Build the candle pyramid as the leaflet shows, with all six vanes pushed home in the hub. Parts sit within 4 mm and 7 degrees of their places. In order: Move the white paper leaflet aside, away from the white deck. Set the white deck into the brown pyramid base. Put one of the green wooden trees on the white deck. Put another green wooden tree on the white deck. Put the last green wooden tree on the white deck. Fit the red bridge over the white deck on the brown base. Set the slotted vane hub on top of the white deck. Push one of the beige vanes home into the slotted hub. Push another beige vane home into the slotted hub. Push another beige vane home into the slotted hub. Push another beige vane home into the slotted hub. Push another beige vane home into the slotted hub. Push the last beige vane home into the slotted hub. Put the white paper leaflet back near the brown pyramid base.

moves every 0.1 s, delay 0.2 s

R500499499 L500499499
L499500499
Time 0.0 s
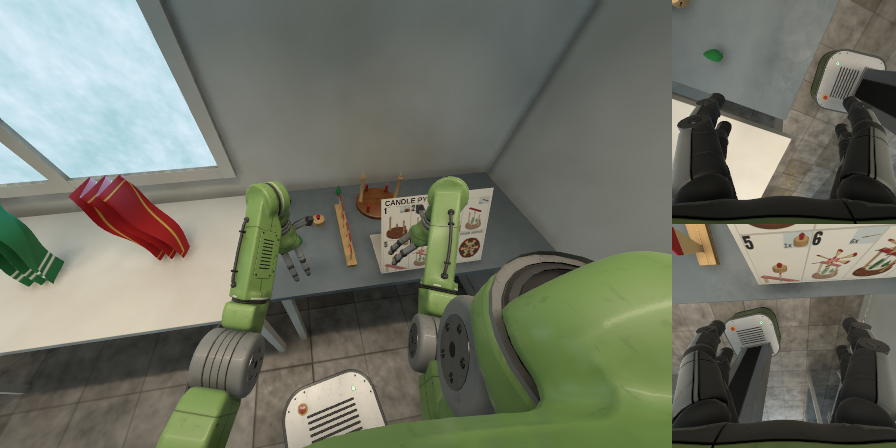C551 R561646340499600500599500512126t518426647i518574647m482574647r482426647e544608269 L465645340506600506548503412126t518574647i518426647m482426647r482574647e452609264

L498501498500500501500
L495503498500501503500
L493505498500502505500
L490508498500503507500
L487510498500504510500
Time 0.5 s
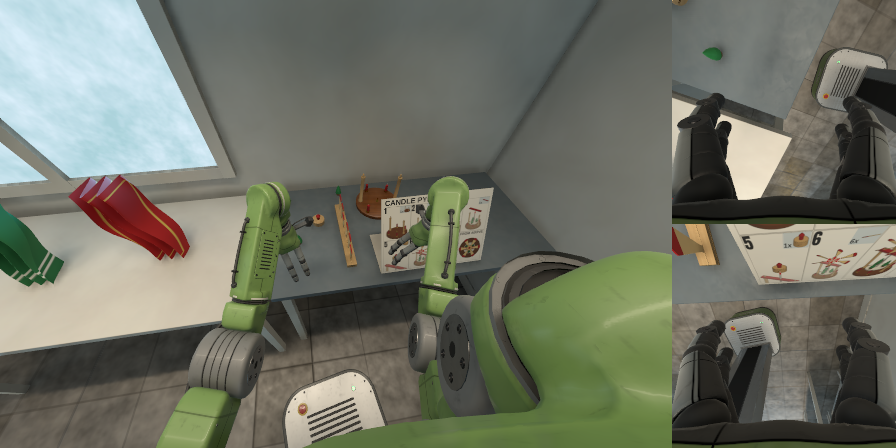C551 R561646340499600500599501512126t518426647i518574647m482574647r482426647e544608269 L463646339503600506547504412126t518574647i518426647m482426647r482574647e452610263

L483511497500505512500e503506497
L481511497500506514500e503508496
L478512496499506516500e503509497
Re500499501 L475511495498507519500e504509496
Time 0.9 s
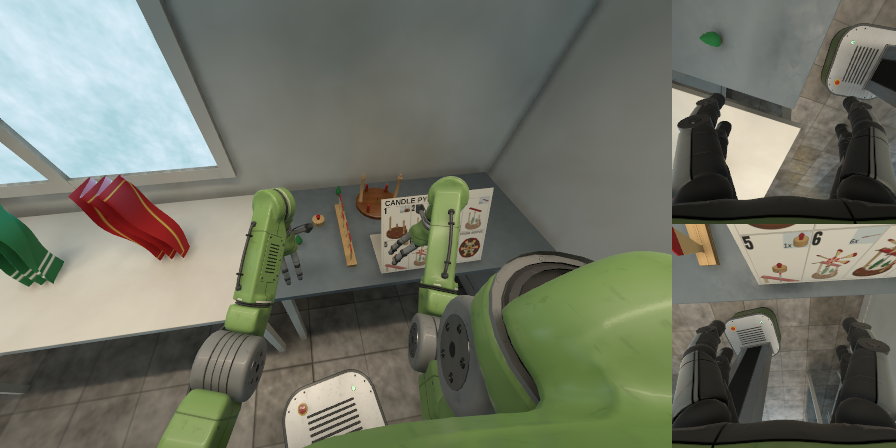C551 R561645340499600500599501512126t518426647i518574647m482574647r482426647e545608269 L458650339491599506541509409126t518574647i518426647m482426647r482574647e453611262

L473510495498509521500e504509495
L472507494497511523500e504509493
R499500498e500500501 L470504493495511525500e504511493
L469500493494512527500e504511493
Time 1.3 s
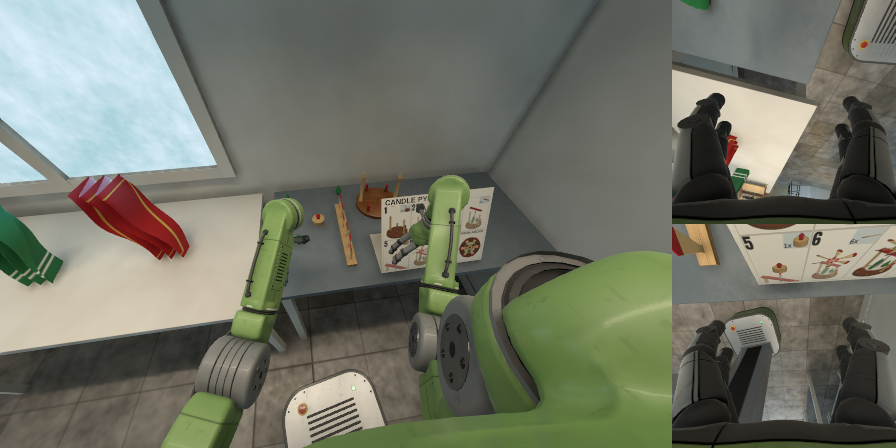C551 R561645340499600500599501512126t518426647i518574647m482574647r482426647e545608269 L448654338466594506528516405126t518574647i518426647m482426647r482574647e454614260

L470495494493513530500e504512491
Re500500501 L472489493491514532500e504513490
L475482494490515534500e503512489
Re500499500 L480476494488515536500e503513487
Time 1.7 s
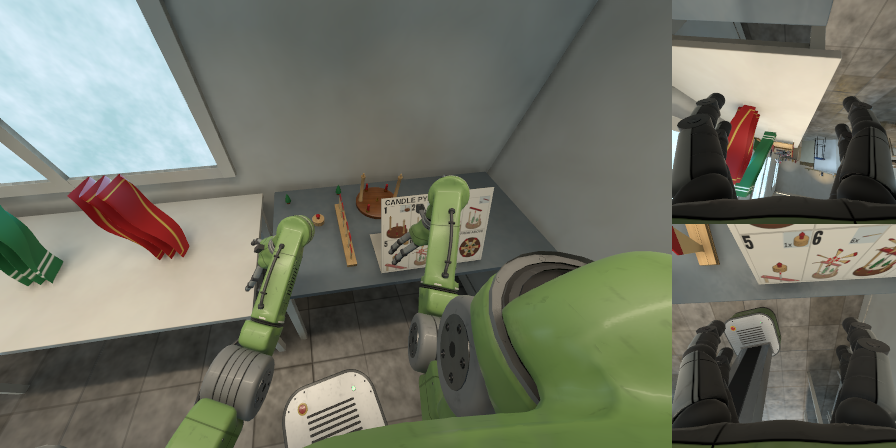C551 R561645340499600500599501512126t518426647i518574647m482574647r482426647e544608269 L432653335430571508501512401126t518574647i518426647m482426647r482574647e456620256

L487471495487515539500e502514486
Re500499501 L496465496485515542500e502515485
L508459498482515546500e501515483
Re500499501 L525453501479517552500e499517479
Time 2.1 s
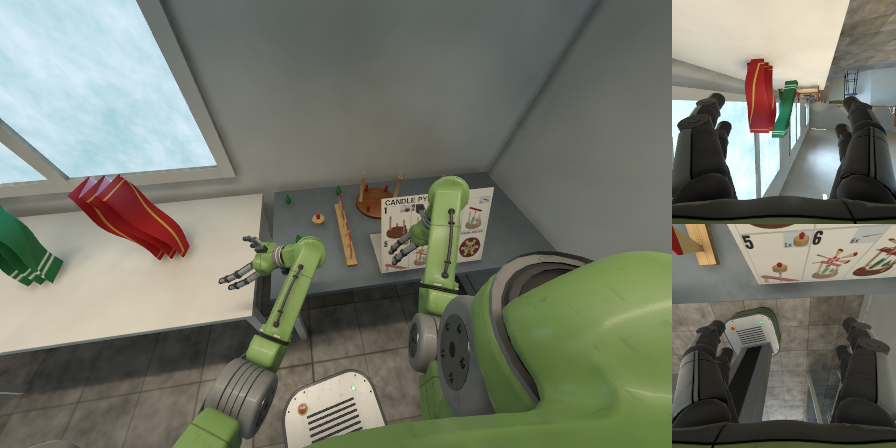C551 R561645340499600500599501512126t518426647i518574647m482574647r482426647e544608269 L425642334406530517479489403126t518574647i518426647m482426647r482574647e457626250

L546454506474520555500e496517475
Re500499500 L557468513471522547500e494516474
L554487520472522531500e493512478
L547502526475524515500e493508482
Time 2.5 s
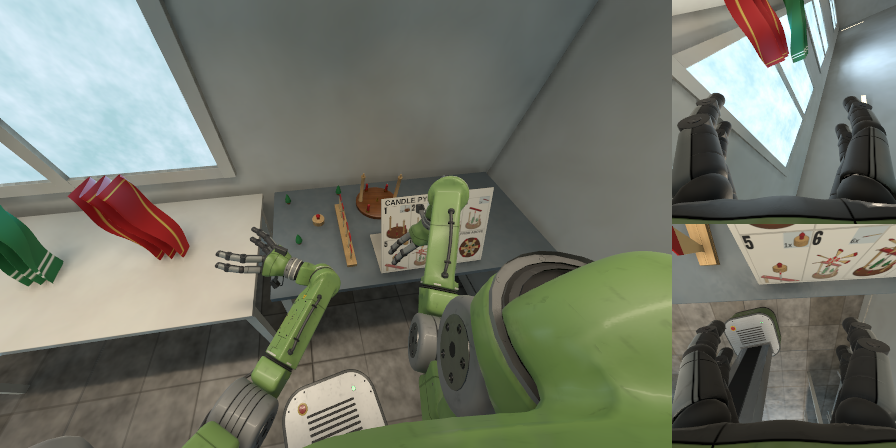C551 R561645340499600500599501512126t518426647i518574647m482574647r482426647e544608269 L438622336414472543480441422126t518574647i518426647m482426647r482574647e456632240

Re500501501 L546511529477527504500e493508485
L550513527480530498500e493505487
Re500499500 L556511522483533495500e493505487
L560508516487535496500e492504487
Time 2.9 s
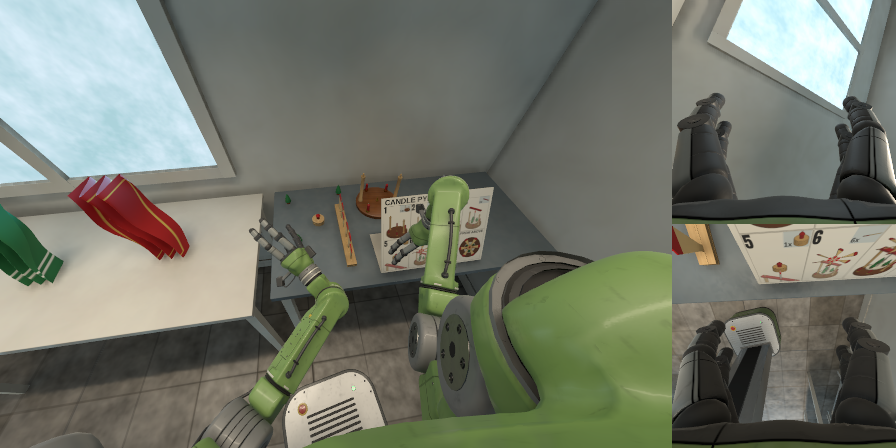C551 R561645340499600500599501512126t518426647i518574647m482574647r482426647e544608270 L459623349442478578472415456126t518574647i518426647m482426647r482574647e454635235

L561504509491536498500e491504487
Re500500500 L554506503495534501500e491505487
L543511500498531505500e490505487
L530518499500527510500e491504488
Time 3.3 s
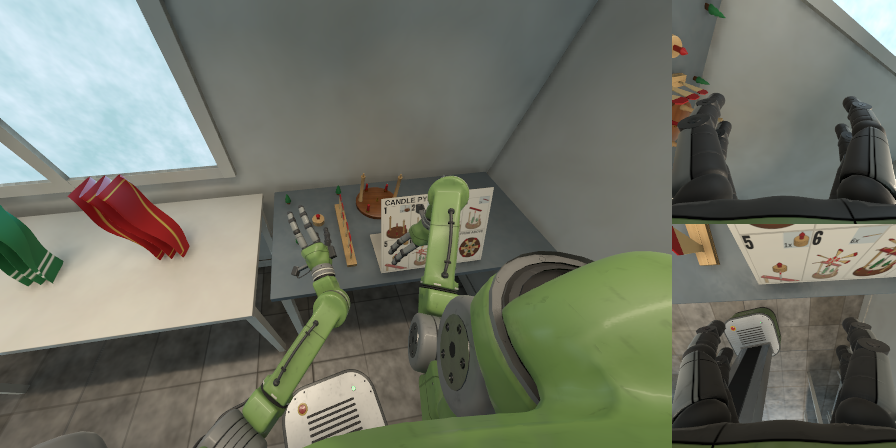C551 R560645340499600500599501512126t518426647i518574647m482574647r482426647e544608269 L482627356478494597458411485126t518574647i518426647m482426647r482574647e451636231

L520526499502525513500e493504490
L513529499503522514500e495504493
L511529499503521514500
L512523500504521513500
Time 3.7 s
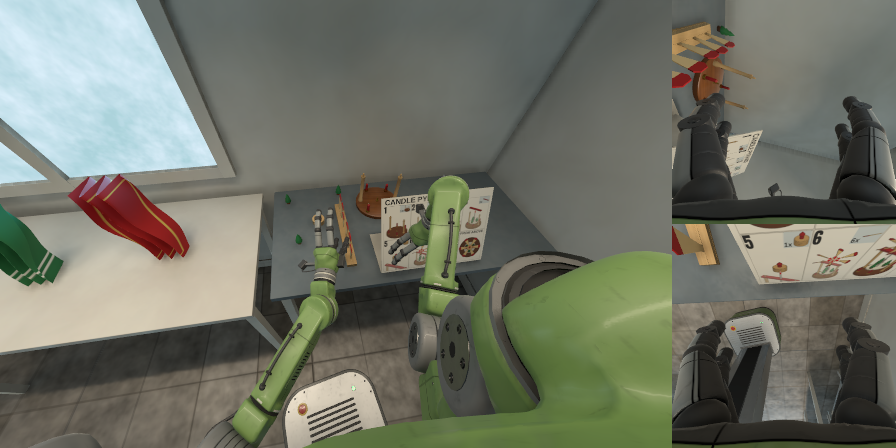C551 R560645340499600500599501512126t518426647i518574647m482574647r482426647e544608270 L497634356517495598468405501126t518574647i518426647m482426647r482574647e448638227

L513518501504522511500
R500499499 L515511501503523510500
L516505500503523511500
L515503499502523512500
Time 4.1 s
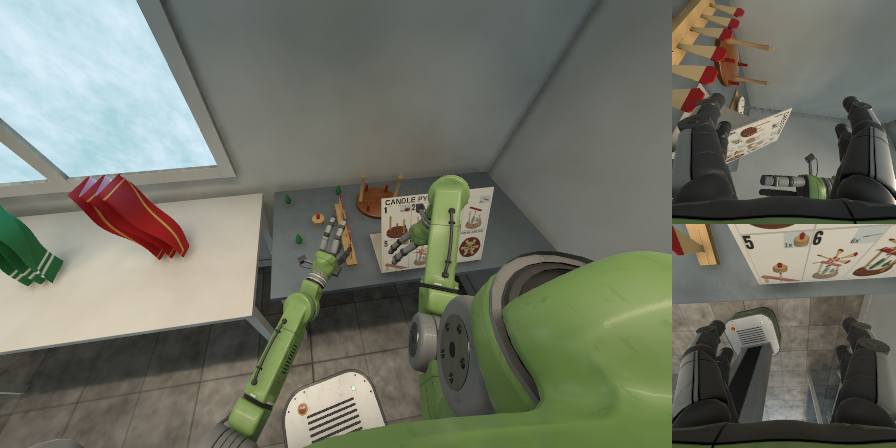C551 R560645341499600500599501512126t518426647i518574647m482574647r482426647e544608270 L504644356547496588487401502126t518574647i518426647m482426647r482574647e448639228

L512502497501522513500
L510503494501522515500
L507505491502523518500
L503507489504523521500
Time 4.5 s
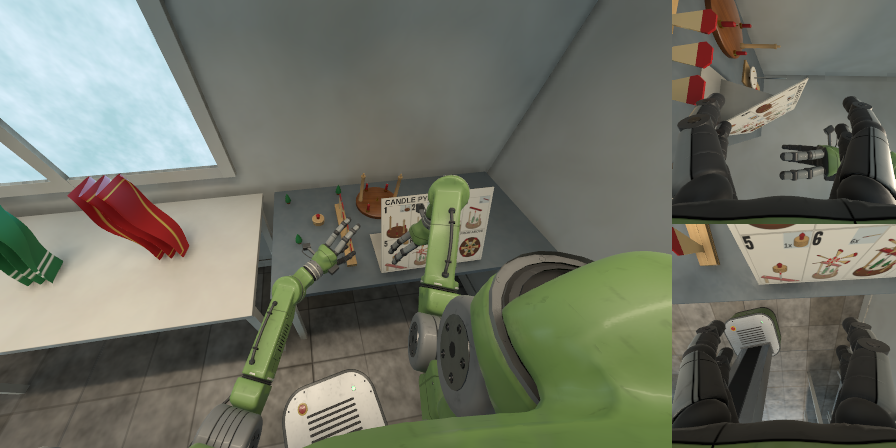C551 R560645340499600500599501512126t518426647i518574647m482574647r482426647e544608270 L511646355572503569505400500126t518574647i518426647m482426647r482574647e450636237

L500508488505522524500
L496509486507522526500
L492509485508522528500e500485521
L487508486509523529500e501481520
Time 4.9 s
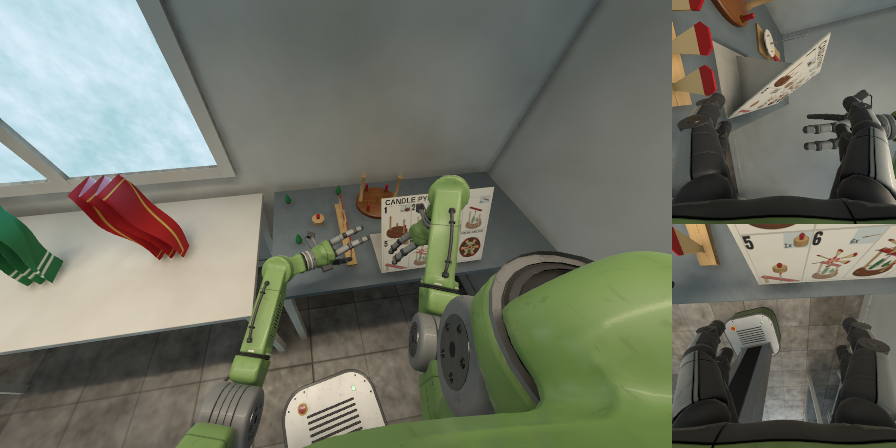C551 R561645340499600500599501512126t518426647i518574647m482574647r482426647e545608269 L513650351586524544532406489126t518574647i518426647m482426647r482574647e450632246

L483507487510523529500
L478505489510522529500
L474502490510521528500
L471499492509521527500
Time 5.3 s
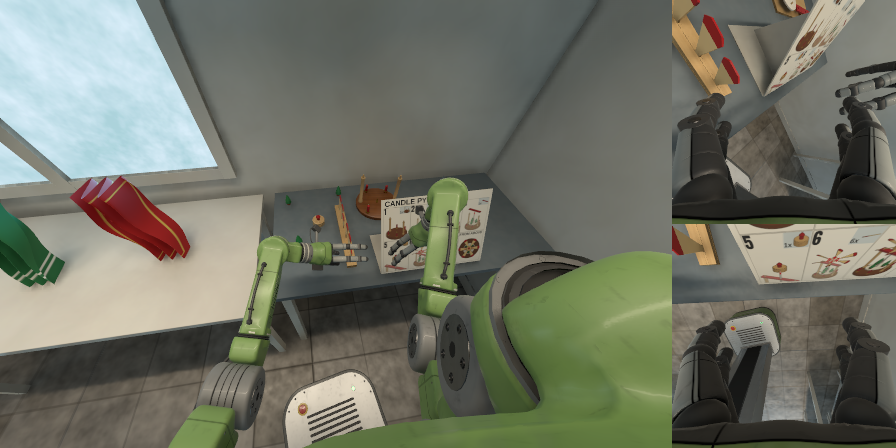C551 R561647340499600500599501512126t518426647i518574647m482574647r482426647e544609269 L508657345581554523559428464126t518574647i518426647m482426647r482574647e450628254

L468496494508520526500
L467493495507518525500
L467491496505516523500
L468489497504515522500
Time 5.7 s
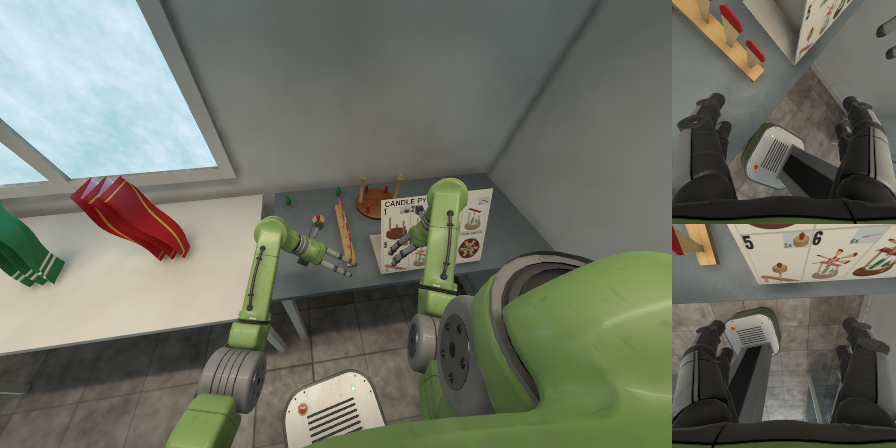C551 R561647340499600500599501512126t518426647i518574647m482574647r482426647e544609269 L495658341559580511567460437126t518574647i518426647m482426647r482574647e451623259

L469487498503513520500
L470486498503512518500
L473486498502510516500
L477487498501509514500
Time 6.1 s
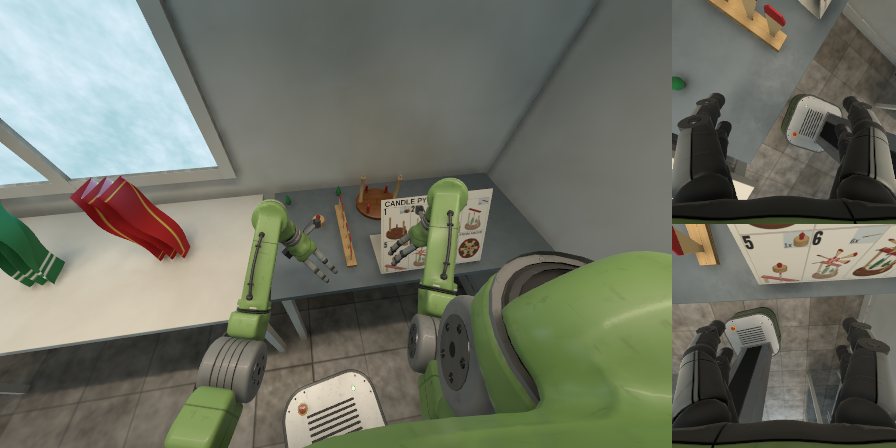C551 R561647340499600500599501512126t518426647i518574647m482574647r482426647e544609269 L480654340533594507561484422126t518574647i518426647m482426647r482574647e452618262

L480488498501507512500
L483490498501506510500
L486491498500504508500
L490493498500503505500
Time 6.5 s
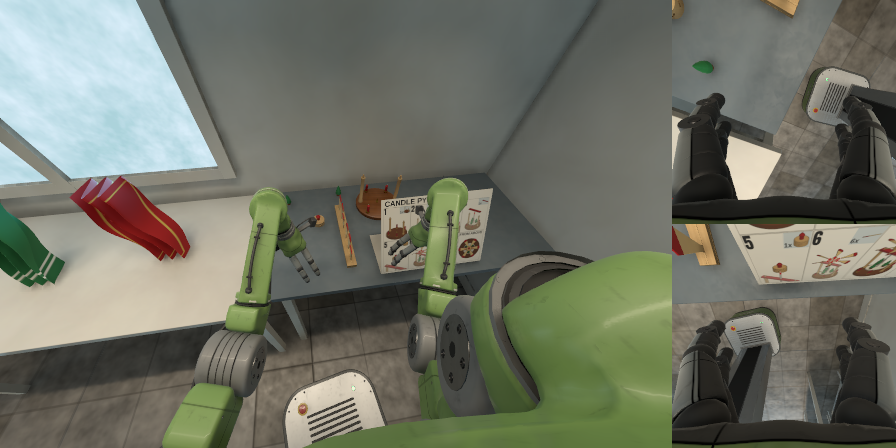C551 R561647340499600500599501512126t518426647i518574647m482574647r482426647e544609269 L470649340514599506552498415126t518574647i518426647m482426647r482574647e452614264

L494495499500502503500
L497498499
hold
hold
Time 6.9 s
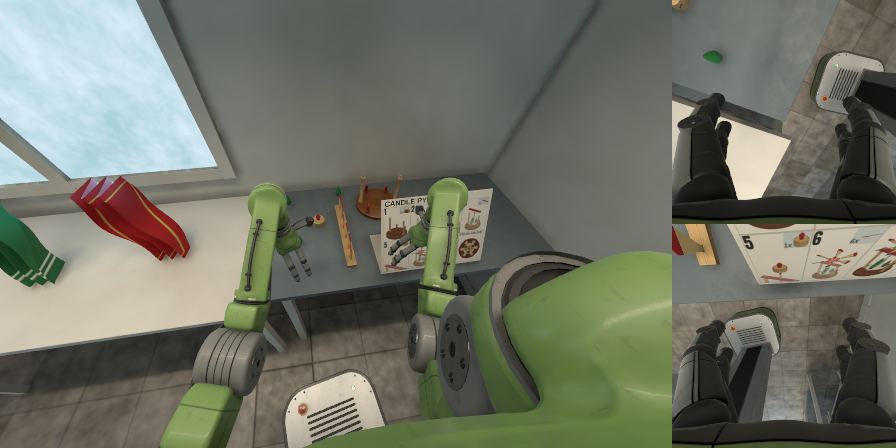C551 R561647340499600500599501512126t518426647i518574647m482574647r482426647e544609269 L465647340506600506548502412126t518574647i518426647m482426647r482574647e452612265

hold
hold
L500499498
L499499497
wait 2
L500499499
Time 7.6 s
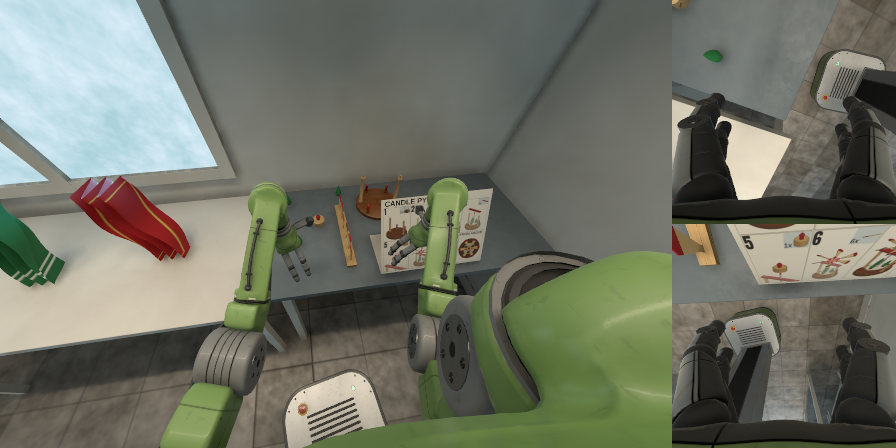C551 R561647340499600500599501512126t518426647i518574647m482574647r482426647e544609269 L465646340506600506547502412126t518574647i518426647m482426647r482574647e452612264

Rt500501500i500499500m500499500r500501500 Lt500499500i500501500m500501500r500499500
R506494502502500500500t500507500i500494500m500494500r500506500 L499492496504496498500t500493500i500507500m500507500r500493500
R514488506505500500500t500512500i500488500m500488500r500512500e504503507 L497483491509490496500t500488500i500512500m500512500r500488500e495501479
R523479512509500501500t500511500i500489500m500489500r500511500e508502511 L496474486514484492500t500489500i500511500m500511500r500489500
R531472517512500502500t500509499i500489499m500489499r500511499 L495466482518479488500t500491500i500511500m500511500r500489500
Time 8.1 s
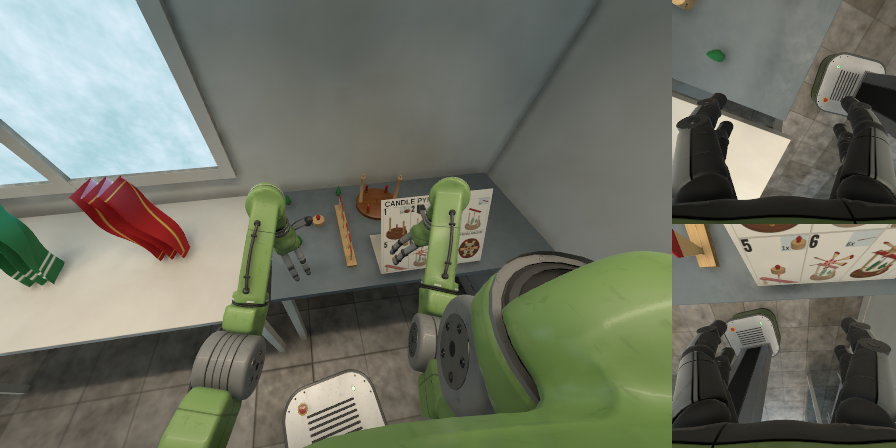C551 R563645342499600503599501512119t518433647i518568647m482568647r482432647e545609270 L464643338508599512553506416119t518567647i518433647m482433647r482567647e452612260

R533465522515500502500t500506500i500489500m500489500r500511500 L494463481519477485500t500494500i500511500m500511500r500489500
R531462527517499502500t500505500i500489500m500489500r500511500 L494462482519477483500t500495500i500511500m500511500r500489500
R521463532521499502500t500505500i500488500m500488500r500512500 L494463483518478482500t500495500i500511500m500511500r500489500
R509465535523500502500t500507500i500489500m500489500r500511500 L495465484516481481500t500494500i500511500m500511500r500489500
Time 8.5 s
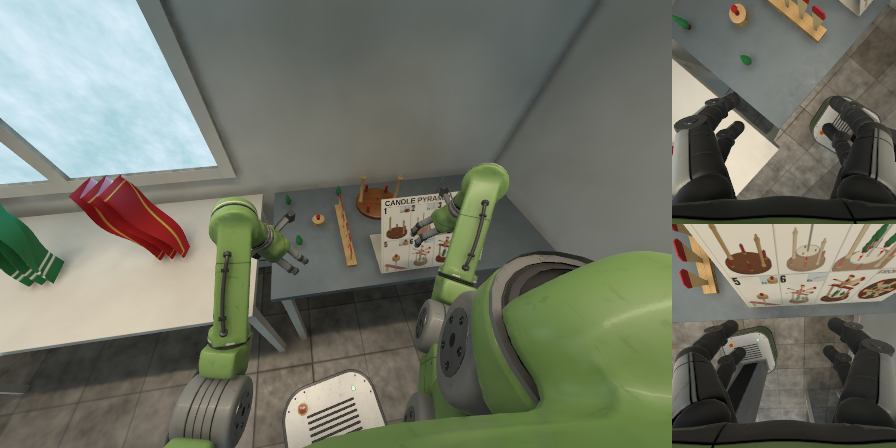C551 R576631352495597523599502513095t518443647i518554647m482554647r482446647e551607277 L463627333519589542579512440095t518557647i518446647m482446647r482554647e448617243

R491468535525500502500t500508500i500489500m500489500r500511500 L496471486513485483500t500492500i500511500m500511500r500489500
R474473534525500502500t500508500i500488500m500488500r500512500 L496479489510489487500t500492500i500511500m500511500r500489500
R462481529522500502500t500509500i500490500m500490500r500510500 L498488493506494492500t500491500i500510500m500510500r500490500
R459488524518500502500t500509500i500495500m500495500r500505500 Lt500491500i500505500m500505500r500495500
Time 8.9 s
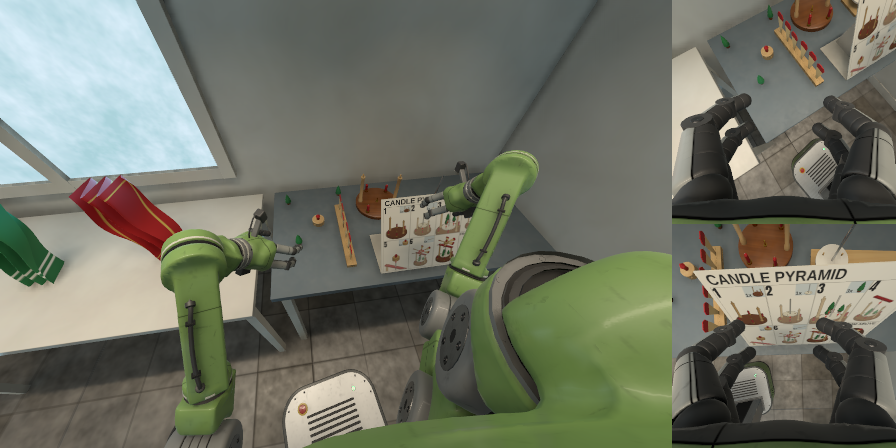C551 R576619366493587550599501514076t518450647i518543647m482543647r482458647e553610280 L461616328525574562591503459077t518550647i518457647m482457647r482543647e447619232

R464494516513499502500t500509500i500497500m500497500r500503500 Lt500491500i500504500m500504500r500496500
R474498510509499501500 Lt500491500
R485499504505500501500t500509499i500483497m500483497r500517497 Lt500495499i500511498m500511498r500489498
Rt500502500i500499500m500499500r500501500 L500499498t500499500i500501500m500501500r500499500
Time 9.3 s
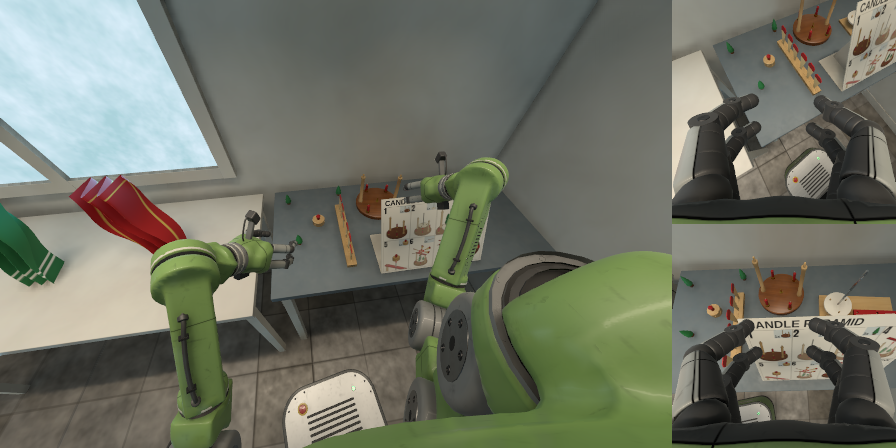C551 R561614376490573568599500514058t518461647i518535647m482535647r482465647e549617278 L461614327526571565593500463059t518539647i518464647m482464647r482536647e448621229

R499499499501500500500t500503500 Lt500498500
hold
Rt500501500 Li500498500m500498500r500502500
hold
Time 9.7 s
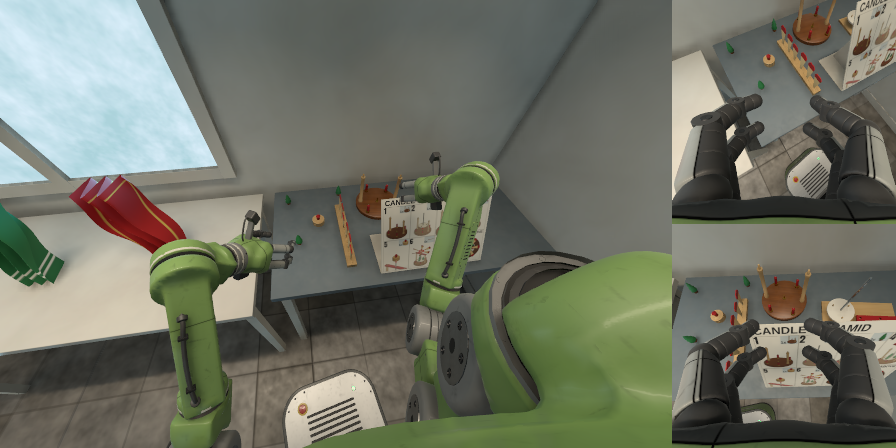C551 R558614377490571570599500514050t518466647i518533647m482533647r482467647e548619277 L461614327526571565593500463053t518535647i518467647m482467647r482533647e447621229

hold
R500499498
R500499497
hold
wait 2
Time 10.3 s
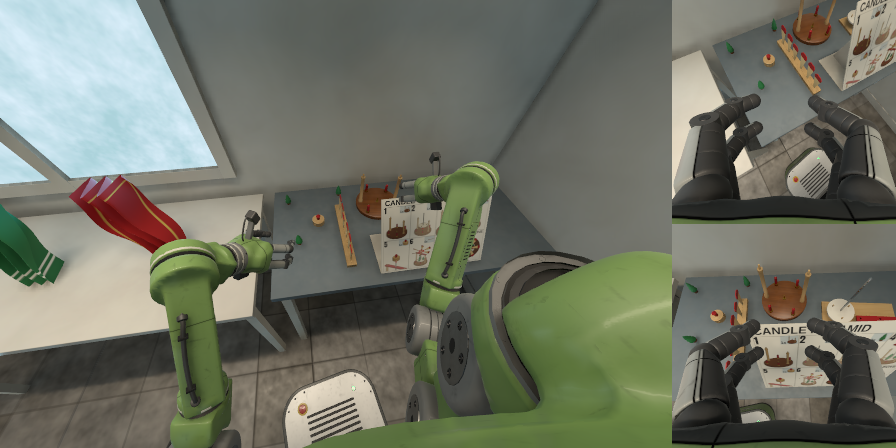C551 R558614377490571570599500514051t518466647i518534647m482534647r482466647e548619277 L461614327526571565593500463052t518534647i518466647m482466647r482534647e447620229

B501499499
B505495492
R500499499 B513489480
B522481467
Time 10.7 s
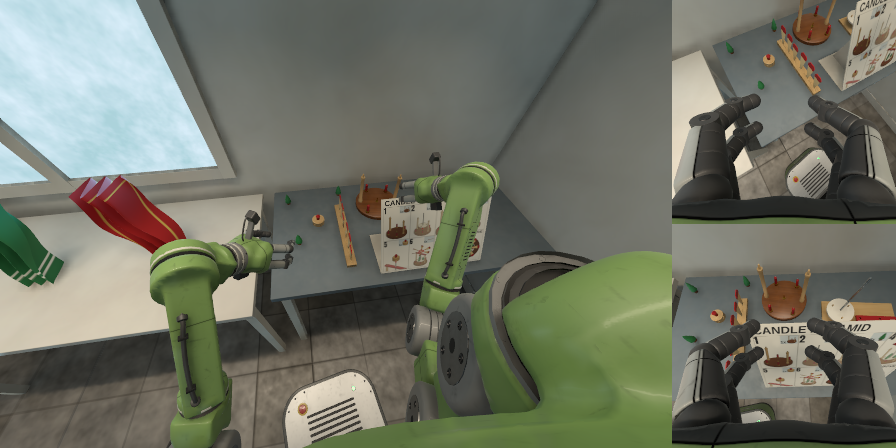C551 R559614377490571570599500514051t518466647i518534647m482534647r482466647e548619277 L461614327526571565593500463052t518534647i518466647m482466647r482534647e448621229

B529473455
B535466445
B541460436
B545456430
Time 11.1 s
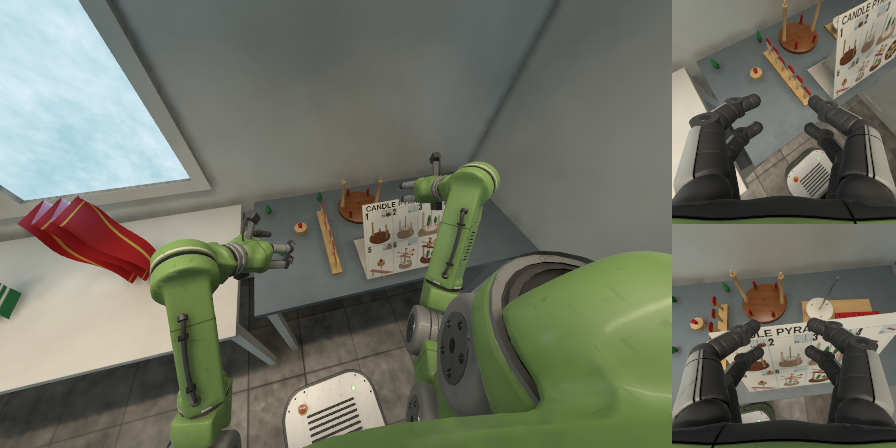C551 R559613377491570570599499514051t518466647i518534647m482534647r482466647e547619277 L462613328527571566593500462052t518534647i518466647m482466647r482534647e448621227

B548453424
B549452421
B548451421
B547452423
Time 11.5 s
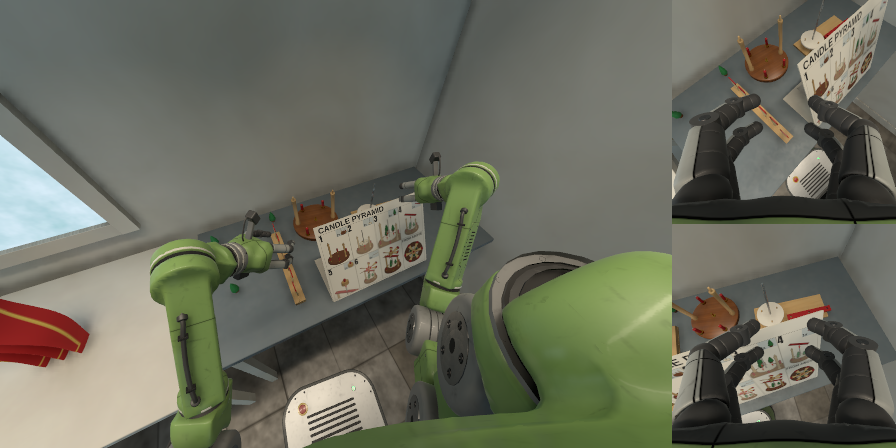C551 R559614377491571570599500514051t518466647i518534647m482534647r482466647e545619275 L461614327526571565593500462052t518534647i518466647m482466647r482534647e447620223

B546455427
B543459433
B538464441
B531470450
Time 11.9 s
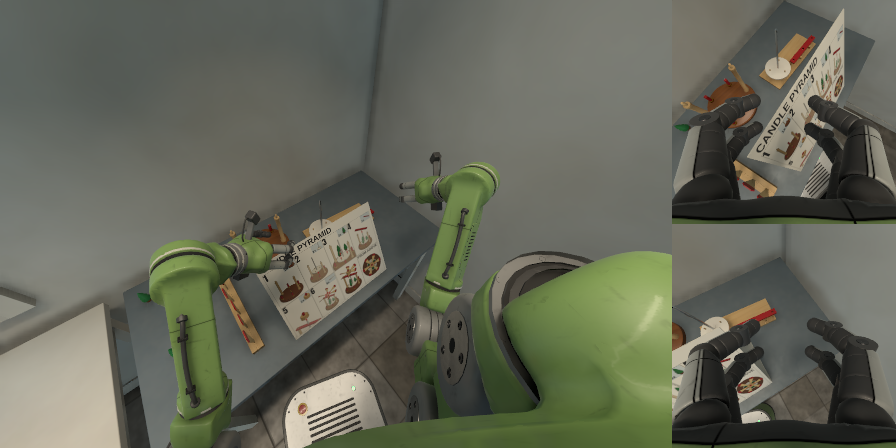C551 R558614376490571570599500514051t518466647i518534647m482534647r482466647e545619274 L461614326526571565593500462052t518534647i518466647m482466647r482534647e446620223

B525477461
B517484473
B509492486
hold
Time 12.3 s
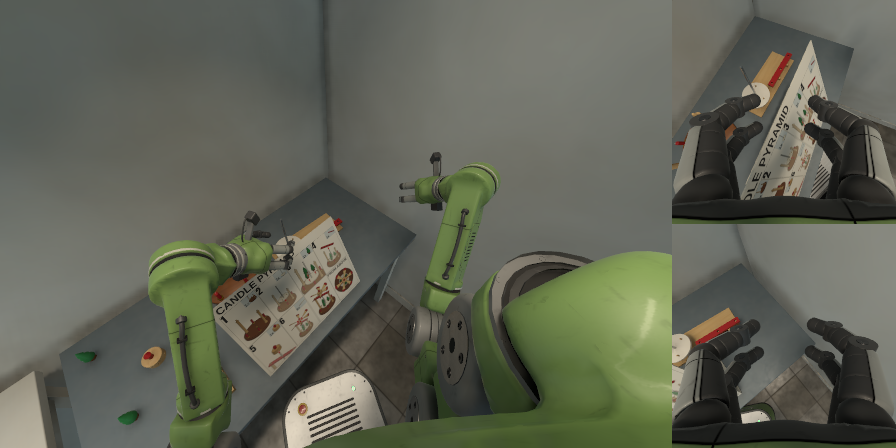C551 R558614376490571570599500514051t518466647i518534647m482534647r482466647e546619274 L461614326526571565593500463052t518534647i518466647m482466647r482534647e446620225

hold
hold
hold
hold
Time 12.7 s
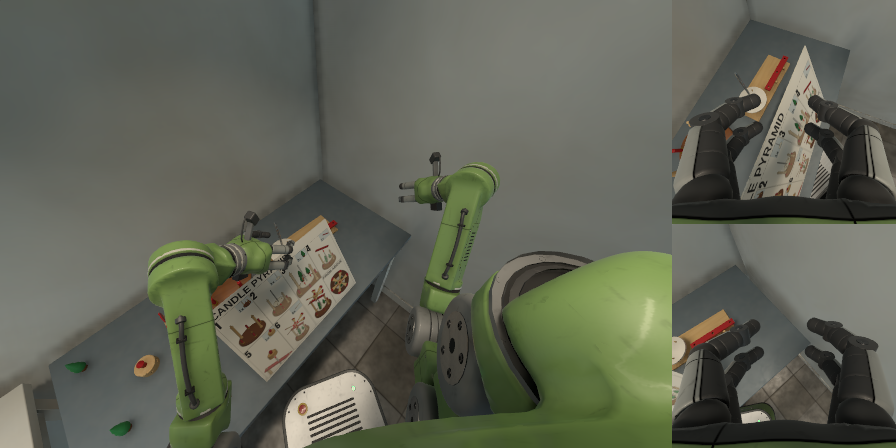C551 R558613377490571570599500514051t518466647i518534647m482534647r482466647e548619277 L461613327526571566593500463052t518534647i518466647m482466647r482534647e448621229

hold
hold
hold
hold
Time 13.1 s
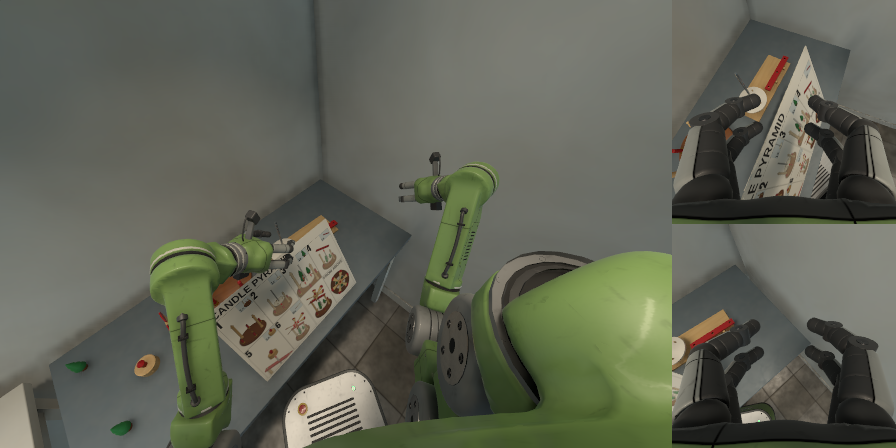C551 R558614377490571570599500514051t518466647i518534647m482534647r482466647e547619276 L461614327526571565593500462052t518534647i518466647m482466647r482534647e447620228

L492504500494505494500
L484509504487510488500
Re500501500 L478512506484514483500e487481531
L477513506485515480500
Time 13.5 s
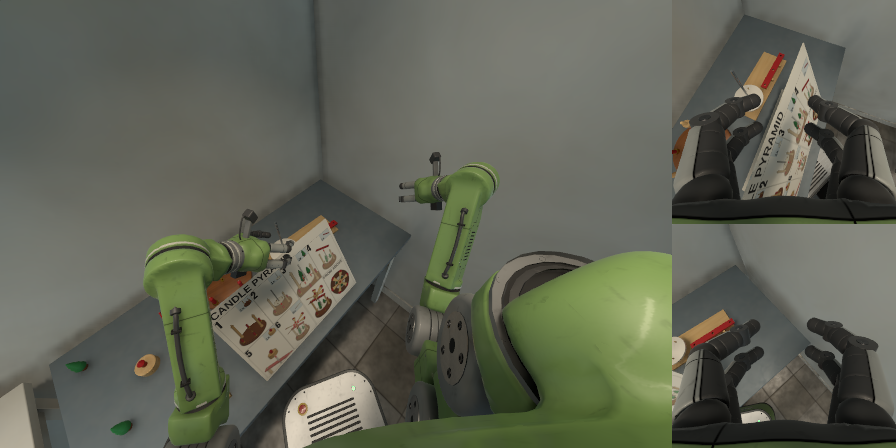C551 R558614377490571570599500514051t518466647i518534647m482534647r482466647e548619277 L460615328533573560591493458052t518534647i518466647m482466647r482534647e447619230

L477515505489515478500e479489531
L480518503492514478500
L488519498496509484500
L498517494498504491500
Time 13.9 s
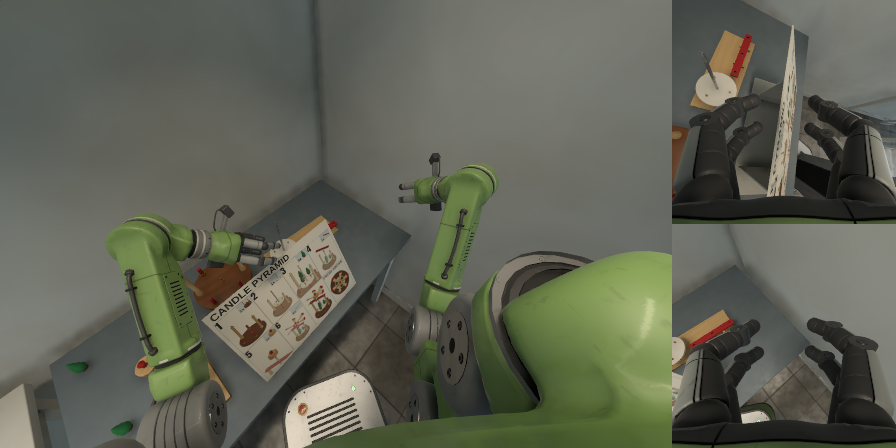C551 R558614377490571570599500514051t518466647i518534647m482534647r482466647e548620276 L451622329564568535573460445052t518534647i518466647m482466647r482534647e441613242

L503512494
L504506496
L502502498500501500500
hold
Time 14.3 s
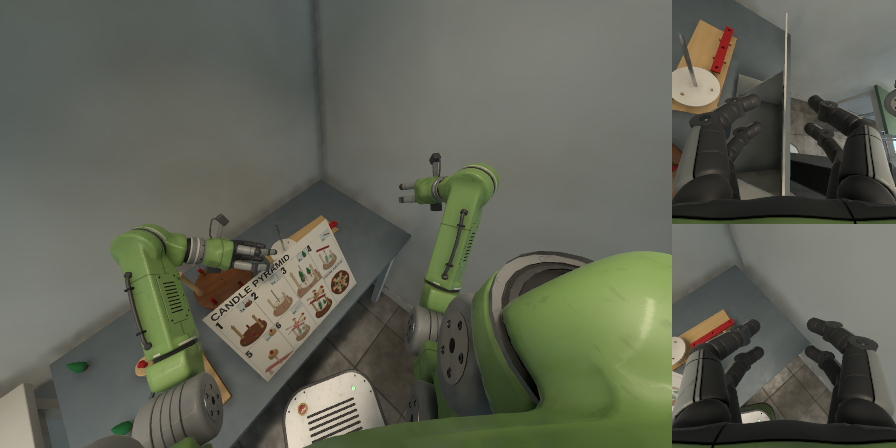C551 R559614376490571570599500514051t518466647i518534647m482534647r482466647e548620277 L450628328574561529564450442052t518534647i518466647m482466647r482534647e438614245

R499500500
hold
hold
hold
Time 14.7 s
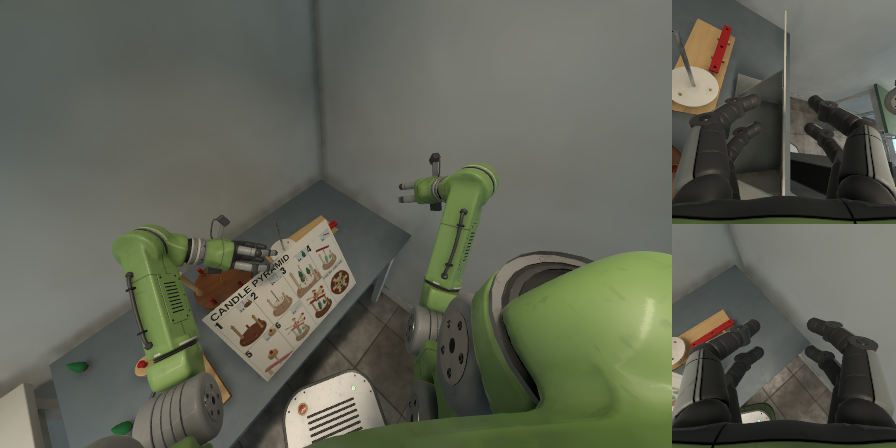C551 R559614377490571570599500514051t518466647i518534647m482534647r482466647e548620277 L450628328574561528564450442052t518534647i518466647m482466647r482534647e438614245

hold
hold
L508509499500499501500
L516519498t500497500i500503500m500503500r500497500
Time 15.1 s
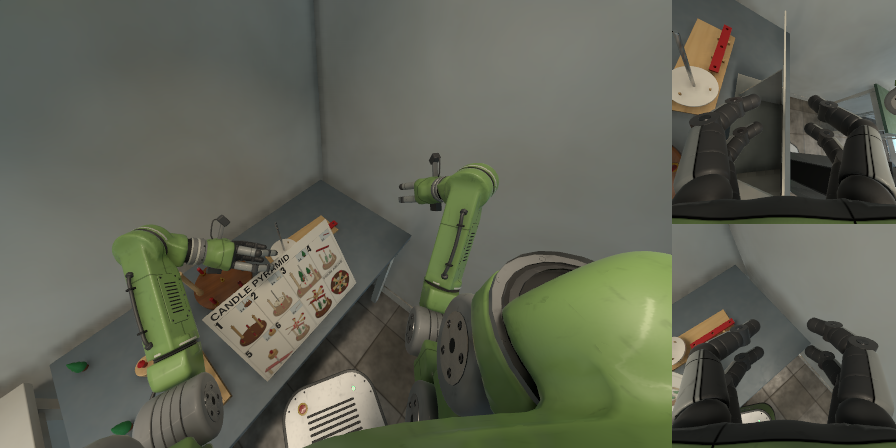C551 R558614377490571570599500514051t518466647i518534647m482534647r482466647e548620277 L450628328574561529564450442052t518534647i518466647m482466647r482534647e438614245

L518526494t500491500i500508500m500508500r500492500
L515526491t500488500i500512500m500512500r500488500
L511522491t500489500i500512500m500512500r500488500
L508517492t500491498i500513497m500513497r500487497
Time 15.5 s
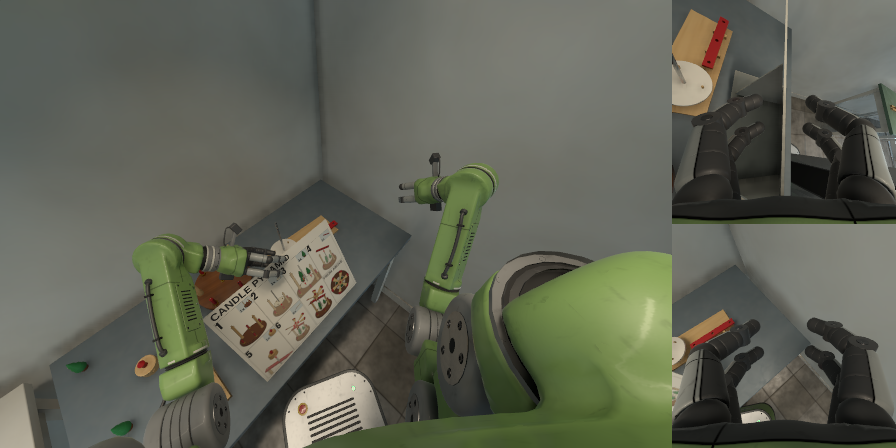C551 R559614377490571570599500514051t518466647i518534647m482534647r482466647e548620277 L456636327573562529565450442043t518529647i518470647m482470647r482530647e440618242

L505511494t500498500i500501500m500501500r500499500
L502507497t500495498i500506498m500506498r500494498
Lt500487496i500517494m500517494r500483494
L500500499t500497499i500504499m500504499r500496499
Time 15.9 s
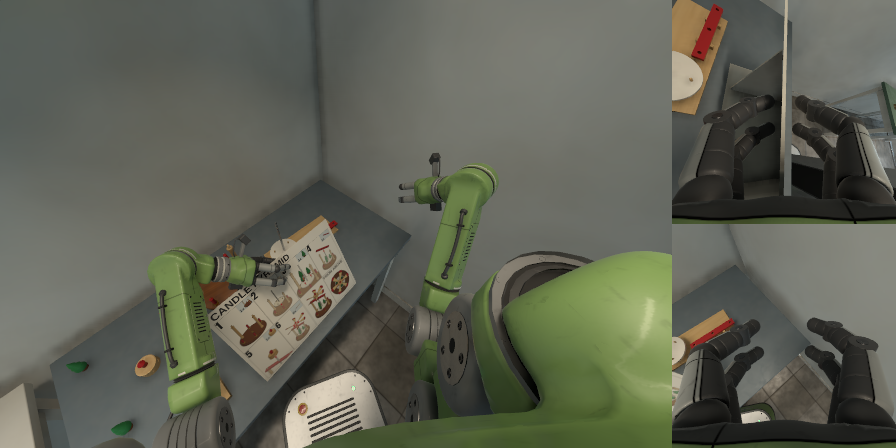C551 R558614377490571570599500514051t518466647i518534647m482534647r482466647e548620277 L459643324573562529565450442023t518520646i518481646m482481646r482519646e443621237

Lt500504502i500495502m500495502r500505502
Lt500509503
hold
hold
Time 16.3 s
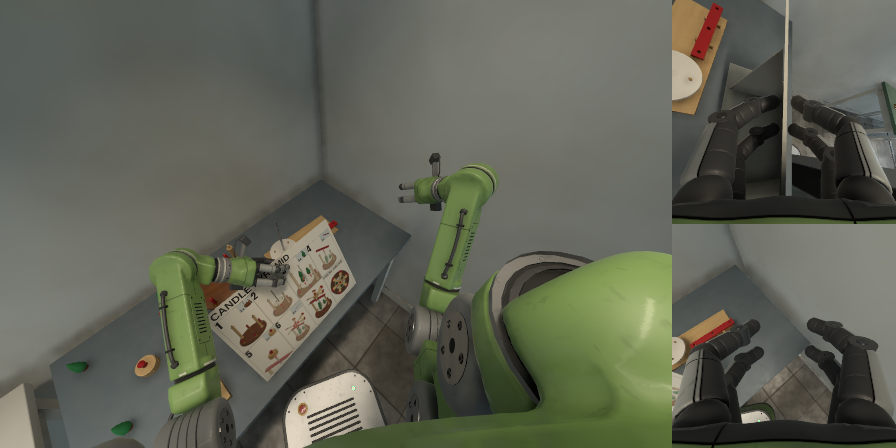C551 R558614377490571570599500514051t518466647i518534647m482534647r482466647e548620277 L459643324573562529565450442016t518517646i518485645m482485645r482515645e443621237

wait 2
L500499498t500498499i500503499m500503499r500497499
Lt500490497i500513496m500513496r500487496
Lt500495500i500504500m500504500r500496500
Li500502501m500502501r500498501
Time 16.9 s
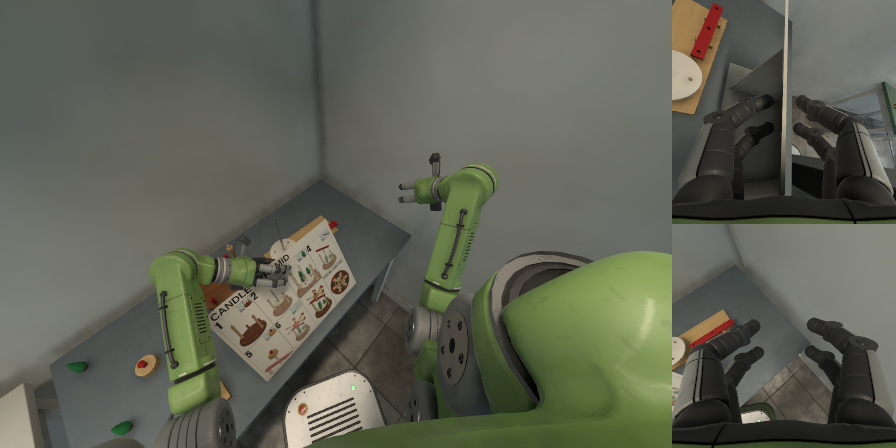C551 R558614377490571570599500514051t518466647i518534647m482534647r482466647e548620277 L459643324573562529565450442018t518517646i518483645m482483645r482517645e443621237

Lt500499502i500500502m500500502r500500502
Lt500497501i500502501m500502501r500498501
Lt500496500i500504500m500504500r500496500
Lt500495500i500504500m500504500r500496500
Lt500495500i500504500m500504500r500495500
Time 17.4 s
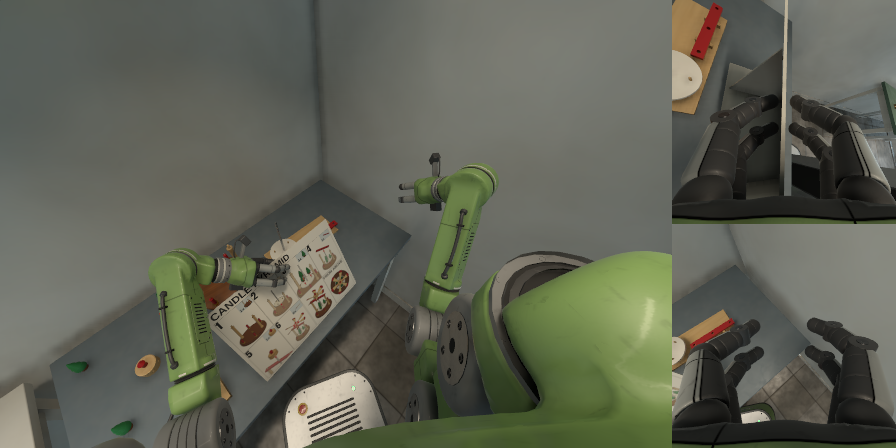C551 R558614377490571570599500514051t518466647i518534647m482534647r482466647e548620277 L459643324573562529565450442009t518512647i518487646m482487646r482513646e443621237

Lt500495500i500504500m500504500r500496500
Lt500495500i500504500m500504500r500495500
Lt500498499i500501499m500501499
Lt500486492i500519490m500519490r500482490
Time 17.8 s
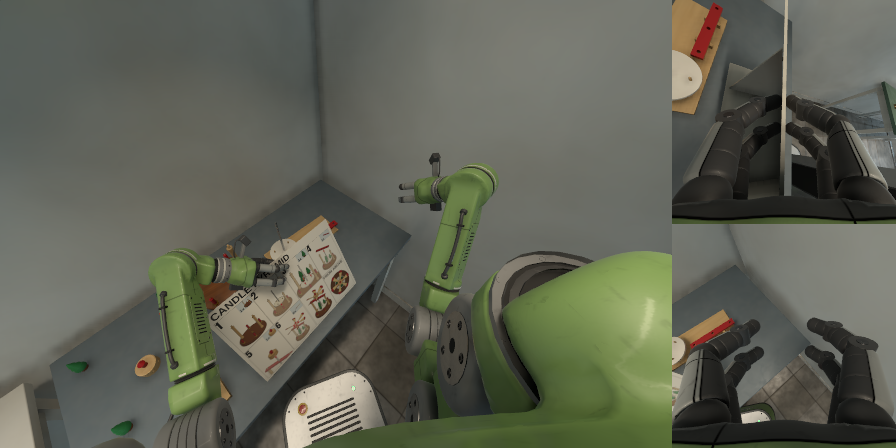C551 R558614377490571570599500514051t518466647i518534647m482534647r482466647e548620277 L459643324573562529565450442000t518507647i518491647m482491647r482508647e443621237

Lt500475484i500534477m500534477r500467477
Lt500469478i500542467m500542467r500460467
Lt500471479i500541468m500541468r500461469
Lt500471480i500541469m500541469r500462470
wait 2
L500490499
L502482501
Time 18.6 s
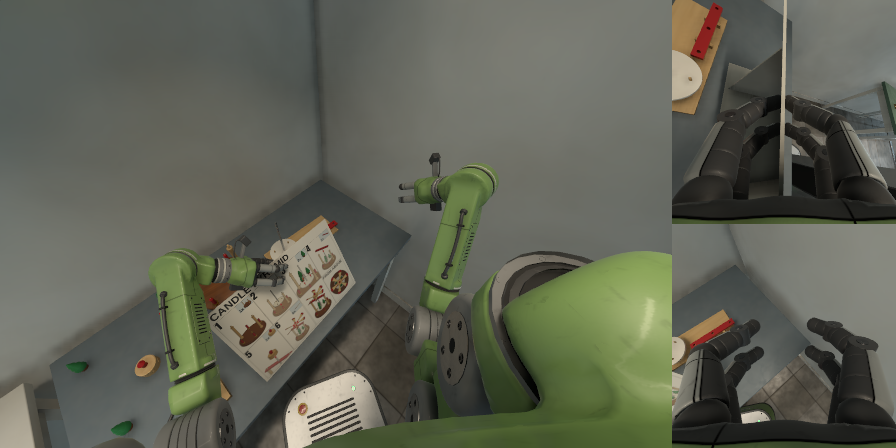C551 R558614377490571570599500514051t518466647i518534647m482534647r482466647e548620277 L459643324573562529565450442000t518505645i518493645m482493645r482505645e443621236

L510479508
L518482516500501499500
L528485525
L535486532
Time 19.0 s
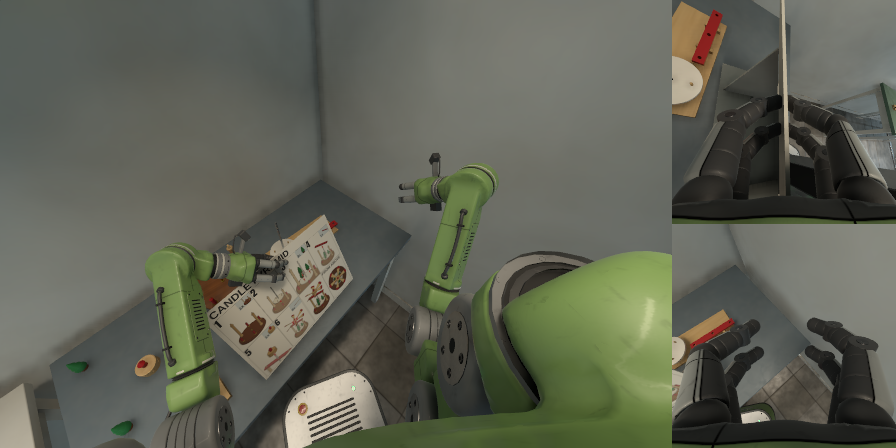C551 R559614377490571570599500514051t518466647i518534647m482534647r482466647e548620277 L461638326573562529565450442000t518505645i518493645m482493645r482505645e443620238

L539489535
L539490536
L540493536
L540494536501499500500e510496532
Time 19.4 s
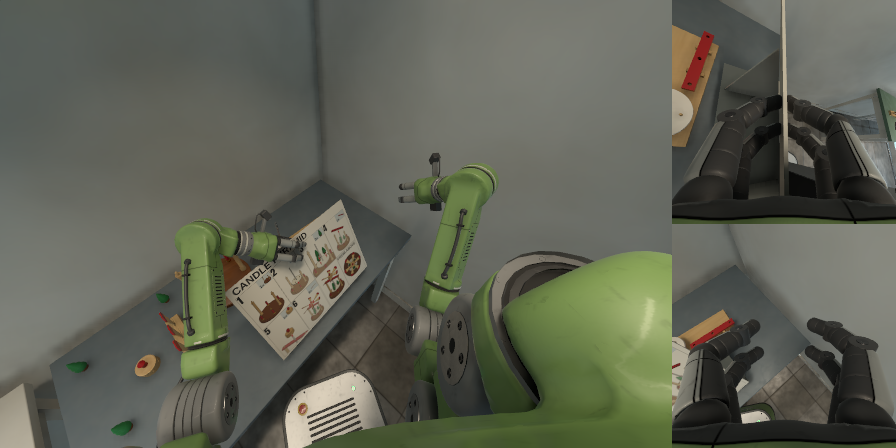C551 R558614377490571570599500514051t518466647i518534647m482534647r482466647e548620277 L474633338574561528564450442000t518505645i518493645m482493645r482505645e443618249

Re501501502 L540497536e512496533
L540499537
L540501537
L539504537
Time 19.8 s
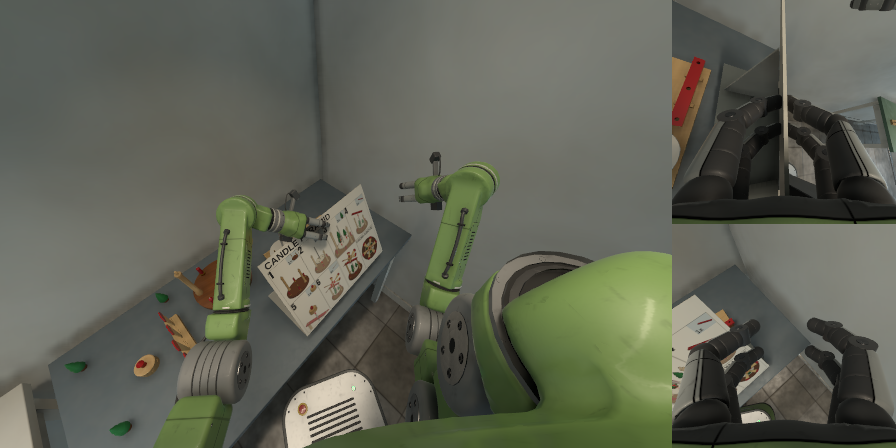C551 R558613377490571570599500514051t518466647i518534647m482534647r482466647e548619277 L491630354574561528564450442000t518505645i518493645m482493645r482505645e447614262

L538507536
L537509535
L533511530
L526512524
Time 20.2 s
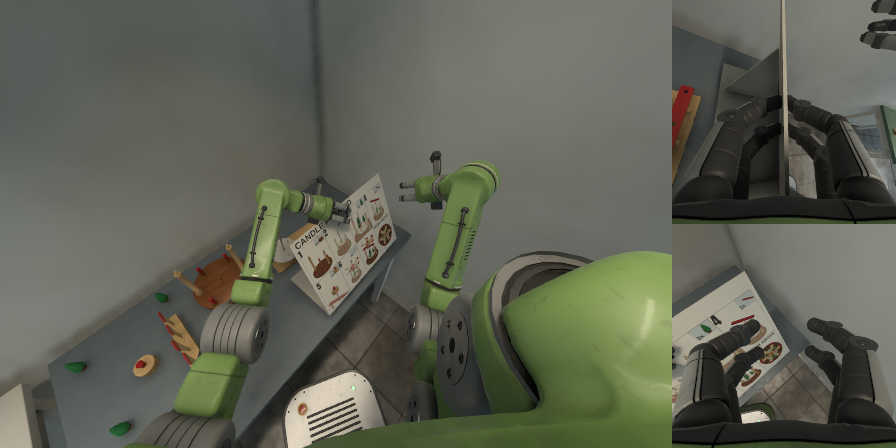C551 R558613376490571570599500514051t518466647i518534647m482534647r482466647e548619276 L508632370574561528564450442000t518505645i518493645m482493645r482505645e453609277

L515515514
L506515506
L500511500
L499505499
